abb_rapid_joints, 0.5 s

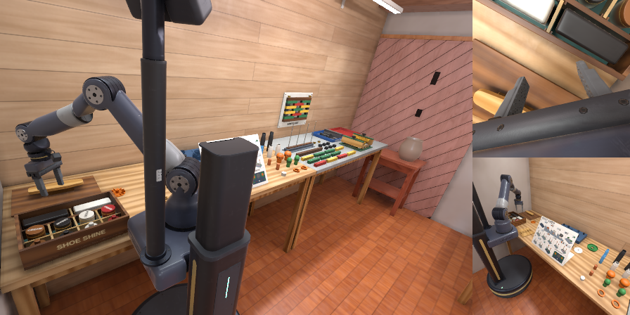R joints -44 53 64 -1 72 -4, 442 363 131, -10 -11 -99, -74 67 0, 72. Torso joints 505. Base. Camera -592 360 688, 69 -61 -39, -62 -78 12
MoveAbsJ [-43.7,52.5,63.7,-0.6,72.3,-4.0], vmax, fine, tool0;
g_MoveTo 72.3;
Set_torso [505.1];
Set_base [0.0,0.0,0.0];

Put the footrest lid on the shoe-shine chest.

MoveAbsJ [-37.6,56.1,56.0,-2.3,71.7,-30.0], vmax, fine, tool0;
Set_base [0.0,0.2,0.0];
